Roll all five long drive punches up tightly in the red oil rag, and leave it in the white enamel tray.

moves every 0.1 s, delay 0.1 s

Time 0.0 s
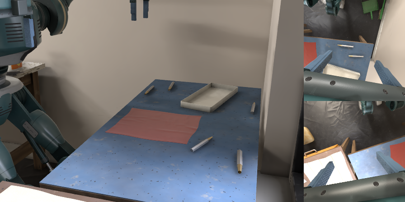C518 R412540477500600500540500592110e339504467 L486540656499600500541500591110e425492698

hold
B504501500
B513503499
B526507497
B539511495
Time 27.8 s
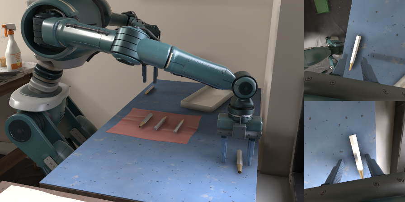C518 R556615472500600500597500478055e485538480 L498606637500600500595500469036e471548708

R500501501500500500460
R500501500500500500460
R500501500500500500460
R500500500500500500464
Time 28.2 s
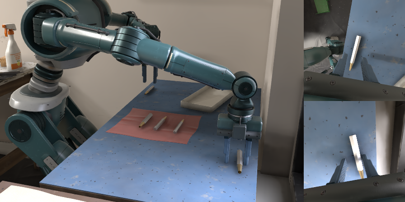C518 R556615472500600500597500478036e485538480 L498606637500600500595500469036e471548708

hold
hold
hold
hold
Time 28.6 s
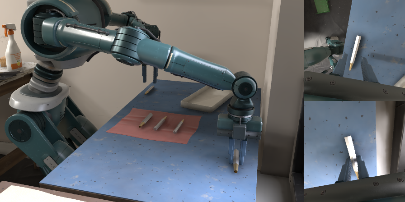C518 R556615472500600500597500478015e485538480 L498606637500600500595500469036e471548708

hold
R500484500 L499510497
R498471502 L499520495500501500500
R490470513500501500500 L498524496
R478480525500501500500 L499521498500501500464
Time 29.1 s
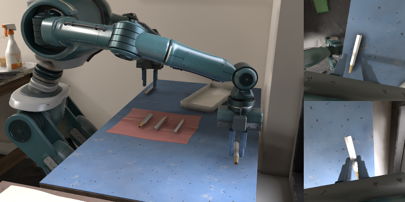C518 R555608473500600500597500478015e483535478 L498612636500600500595500468036e472550707

R467490536500502500500e474475476 L500512500500500500500
R461496543501502500500e476478480 L500504500
R457500548501502500500 L500501500
R456500549501502501500
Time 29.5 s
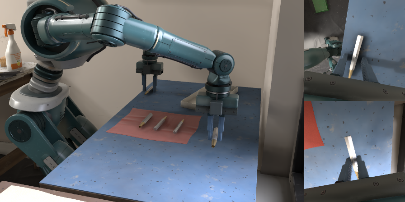C518 R541604488501600500597499475015e474525469 L498616636500600500595500468031e472552706

R456500549501502501500e486499489
R456500550501502501500
R456500550501502500500
R456499549500502500500
